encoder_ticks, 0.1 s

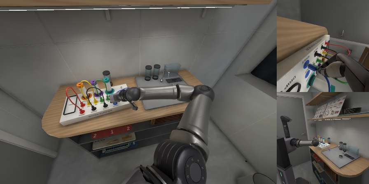R joints 124 83 49 128 -126 -32 -18, 506 -213 956, 68 -28 -68, 39 92 1, 0, tips 13 35 105, 14 44 106, 5 38 53, -8 36 47. Torso joints 735. Base. Head -43 45. Camera 110 -57 1411, 52 -48 -70, -68 -74 0
3462,2988,2609,3503,614,1688,1846,0,13,35,105,14,44,106,5,38,53,-8,36,47,735,0,0,2048,1564,2556

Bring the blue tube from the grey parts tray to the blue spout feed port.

3450,2973,2608,3498,588,1695,1875,0,21,81,72,25,1,69,6,38,53,-8,36,47,735,0,0,2048,1565,2556
